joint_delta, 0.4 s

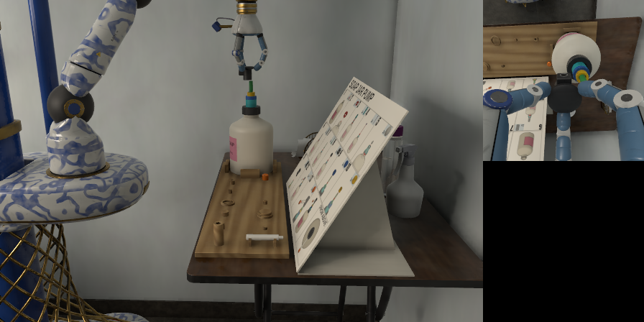R joints -30 27 0 62 0 90 -26, 500 260 351, 0 1 -100, 55 84 1, 37, tips 0 -25 146, 24 14 146, -23 14 146. Torso joints 469. Base. Camera 545 -1135 476, -5 96 -29, 100 4 -1

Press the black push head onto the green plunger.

R474569505381496551533485t500505498i494496498m507496498
